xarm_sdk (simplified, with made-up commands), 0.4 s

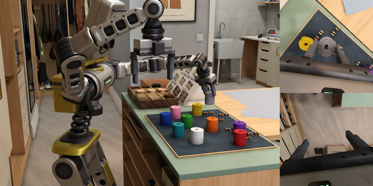R 379 -413 391, 0 0 -100, 81 59 0, 110. L 570 387 150, 28 34 -90, 77 -63 0, 50. Base. Camera 532 -1431 602, -18 95 -24, 98 19 -1
right.set_servo_cartesian([378.6, -412.8, 391.1, 179.9, 0.0, 126.0])
right.set_gripper_position(850)
left.set_servo_cartesian([570.3, 387.0, 149.8, 179.8, -25.8, 50.8])
left.set_gripper_position(384)
base.move(0.0, 0.0, 0.0)

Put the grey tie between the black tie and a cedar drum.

right.set_servo_cartesian([378.3, -413.1, 390.5, 179.9, -0.1, 126.0])
left.set_servo_cartesian([506.4, 467.9, 149.0, 180.2, -26.0, 53.4])
left.set_gripper_position(366)
